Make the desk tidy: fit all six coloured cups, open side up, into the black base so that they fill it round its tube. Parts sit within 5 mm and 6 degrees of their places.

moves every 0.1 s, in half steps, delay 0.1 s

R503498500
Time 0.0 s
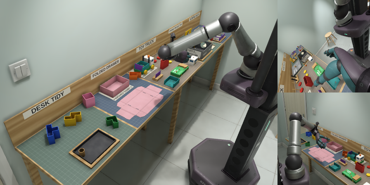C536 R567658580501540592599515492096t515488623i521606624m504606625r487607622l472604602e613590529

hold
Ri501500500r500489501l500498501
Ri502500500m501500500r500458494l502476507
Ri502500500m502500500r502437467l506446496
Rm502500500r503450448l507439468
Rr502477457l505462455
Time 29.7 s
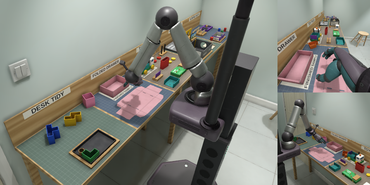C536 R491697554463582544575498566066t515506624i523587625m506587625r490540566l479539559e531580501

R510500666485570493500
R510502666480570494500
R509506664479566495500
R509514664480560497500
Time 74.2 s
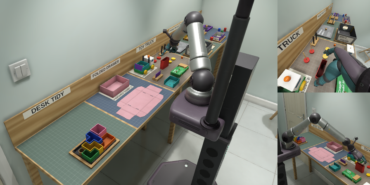C536 R558699662456588519556510582096t515488623i524606624m506607625r490540566l479539560e576600557

hold
hold
R500500497
hold
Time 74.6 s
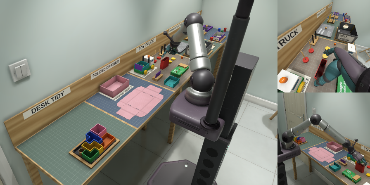C536 R558701662456588520556510582096t515488623i524606624m506607625r490540566l479539560e576601558

hold
hold
hold
R499498496
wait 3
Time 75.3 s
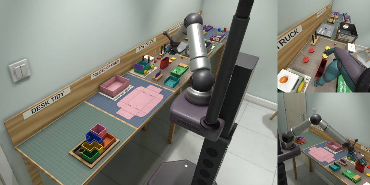C536 R558701662456588520556510582096t515488623i524606624m506607625r490540566l479539560e576601558

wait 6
R501514496501500499500
R501532496
R500550494
R499558496
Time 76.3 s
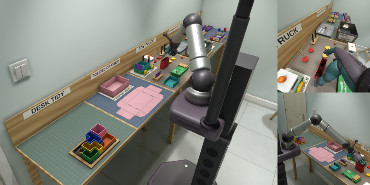C536 R558705662457588520556509582096t515488623i524606624m506607625r490540566l479539560e575603559

R500550497
R500540497
R501524499
R500512497
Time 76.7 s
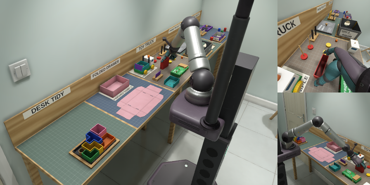C536 R558713662456588520556509582096t515488623i524606624m506607625r490540566l479539560e573608561

hold
hold
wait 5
Rt500511502i500492501m500494500
hold
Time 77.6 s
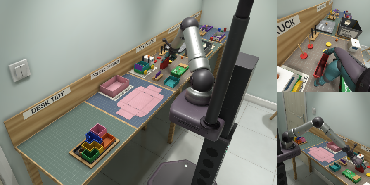C536 R558713662457588520556509582096t515490623i524603625m506605625r490540566l479539560e573608562

Ri500493500m500494500
Rt500501500i500499500m500494500
Rt500499500m500494500
Rt500502501i500496501m500499501
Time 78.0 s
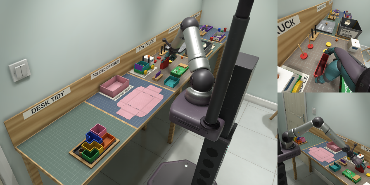C536 R558713662457588520556509582089t515495624i524599625m506598625r490540566l479539560e573608562

Rt500508502i500494501m500499501r500500499l500500499
Rt500514502i500493501m500497501r500500497l501500497
R500484497m500496500
R501462496i499493501r500500497l501501497
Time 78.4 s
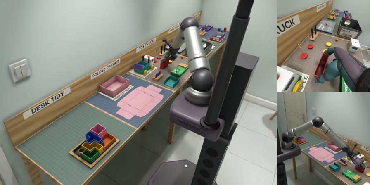C536 R558713662457588520556509582085t514498625i524598625m506599626r490540564l479539557e573608561

R493430484500496500500t501510501m500495500r500500497l501500497
R482402464500492500500i499492501
R466392436500484500500r500500497l500500498
R449398407500476500500
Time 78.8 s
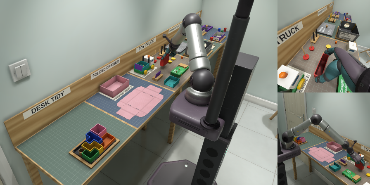C536 R556700658456588518553509584085t515498625i524597625m506598626r491540560l479539554e575598555

R434416383500464500500r500500497l500500498
R424438367500452500500
R422456359500442500500m500496500r499501498l500501498
R418470354500436500500
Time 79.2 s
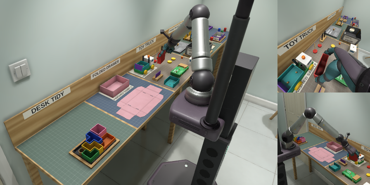C536 R545689638453588508533509594085t515498625i524597625m506598626r490540558l479540552e583584543

R416478353500432500500
R415484352499430501500r500501499l500501499e615498475
R413486353500430503500e611512485
R413486353500430503500e602524493
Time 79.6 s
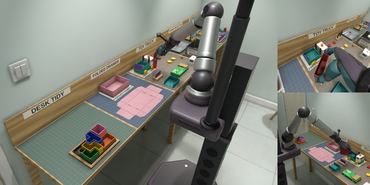C536 R533687617453588492501509600085t515498625i524597625m506598626r490541557l478541551e594581539

R413486353501430501500r500502499l500501500
R413486353501430501500
R413488353499430501500
R413488353499430501500
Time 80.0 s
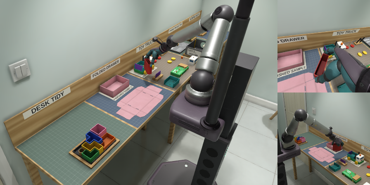C536 R519685593460588476464509593085t515498625i524597625m506598626r490543556l478542551e607584538

R413490353499430501500
R412490351500430503500e512550547
R411490350499430501500e495552555
R412490351499430501500
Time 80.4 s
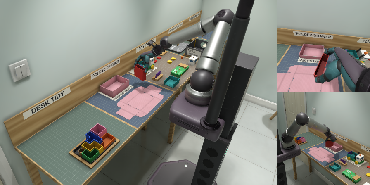C536 R504684566474588461428509569085t515498625i524597625m506598626r490543556l478542551e611593545

R412490351499430501500
R413490350499432501500
R427490373500444500500
R453492417500464500500
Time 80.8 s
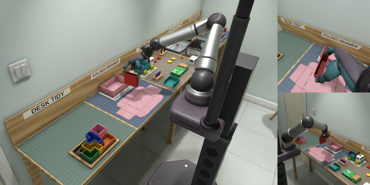C536 R490682542490588453408509537085t515498625i524597625m506598626r490543556l478542551e603599554

hold
hold
hold
hold
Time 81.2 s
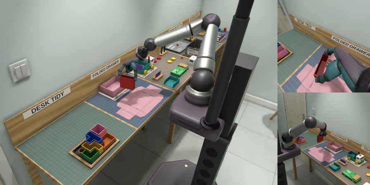C536 R488682537494588453405509530085t515498625i524597625m506598626r490543556l478542551e599600555

hold
R501500499
hold
R503502500
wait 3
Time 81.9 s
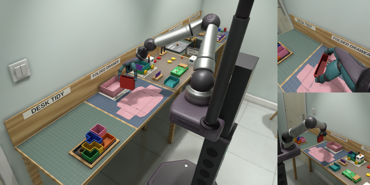C536 R488682538494588453405509530085t515498625i524597625m506598626r490543556l478542551e599601556

R473496451500478500500e467520521
R445492406500458500500e426536536
R422490367500440500500
R413490353501434501500
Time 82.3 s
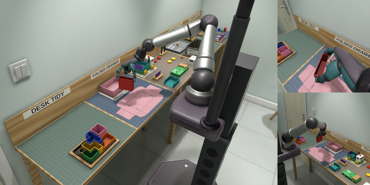C536 R483682529500588452402509518085t515498625i524597625m506598626r490543556l478542551e590605560

R413490347500432503500
R413490344499432501500
R413492344500432500500e326556496
R413492344500432500500e318562479
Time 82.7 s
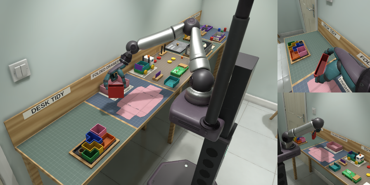C536 R469681506517588455402509480085t515498625i524597625m506598626r490543556l478542551e565613563

R413492344500432500500e315560456
R415490346500432500500e316560433
R416492344500434500500e318560409
R416496342499436501500e324560387
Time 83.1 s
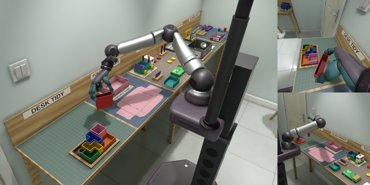C536 R457679485532588464415510449085t515498625i524597625m506598626r490543556l478542551e542620557

R418502343499440501500e334560366
R419512345499448501500e350556348
R423528352500460500500e371558341
R429546363501470501500
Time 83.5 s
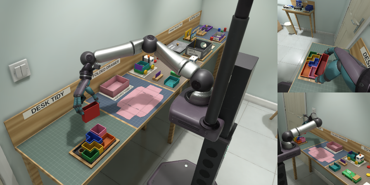C536 R443680460542588476437509423085t515498625i524597625m506598626r490543556l478542551e515629538

R447564393501482501500
R464576429500490503500
R484566463
R495548486
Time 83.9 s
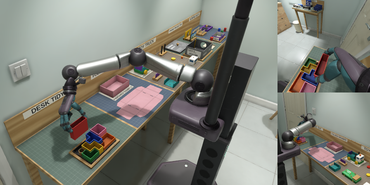C536 R433689441545588482448510415085t515498625i524597625m506598626r490543556l478542551e501638516

R499526496
R501512499500500500500
hold
hold
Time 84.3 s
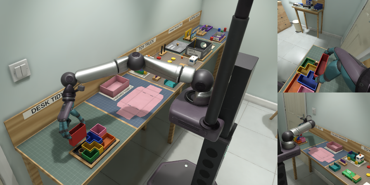C536 R432695440545588482448509415085t515498625i524597625m506598626r490543556l478542551e500642514

hold
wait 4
R506496503
hold
hold
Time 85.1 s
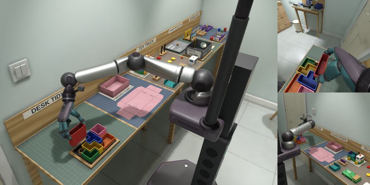C536 R432695440545588482449509415085t515498625i524597625m506598626r490543556l478542551e500642514

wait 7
R508502503
R514506503499500501500
R514514506
R510518504
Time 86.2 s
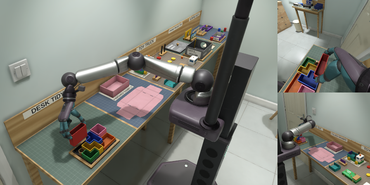C536 R433696440545588482449509415085t515498625i524597625m506598626r490543556l478542551e500642516

R506524503
R503528500
R503532500
R503532500
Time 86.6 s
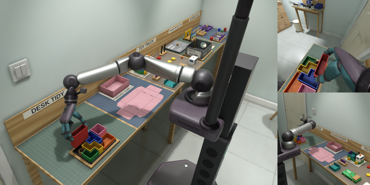C536 R434700440544588482449508415085t515498625i524597625m506598626r490543556l478542551e500644516

R507528502
R510522504
R513518504
R513516504
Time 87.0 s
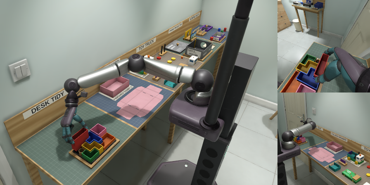C536 R434704440544588482449508415085t515498625i524597625m506598626r490543556l478542551e501646517

R511518503e500520506
R506522503e500524503
R501528501e497522497
R499530501e497522491
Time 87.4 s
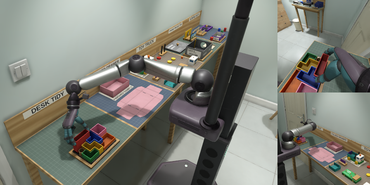C536 R436708441544588482449508415085t515498625i524597625m506598626r490543556l478542551e501649518

R500526500e497516491
R500516500
hold
hold
